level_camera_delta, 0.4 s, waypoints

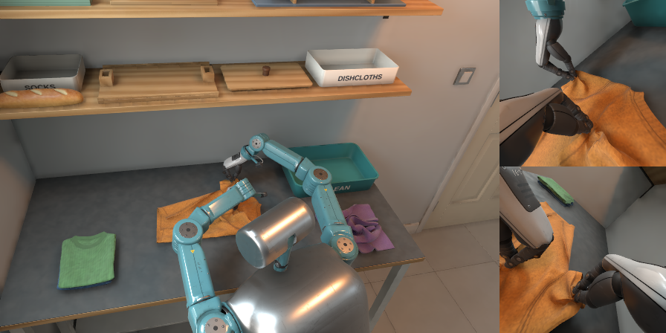R -5 1086 1202, 0 100 1, -100 0 -1, 0, tips 13 42 124, 22 47 125, 2 50 125. L 13 1121 1070, 1 100 0, 41 -1 -91, 0, tips 13 -47 124, 22 -48 125, 3 -47 126. Base. Camera 1950, 4 64 77, 100 -7 0

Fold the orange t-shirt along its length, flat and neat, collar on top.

R500500500t507534482i496477488m504489494 L502500512t507465481i496523487m502513492 B500500500
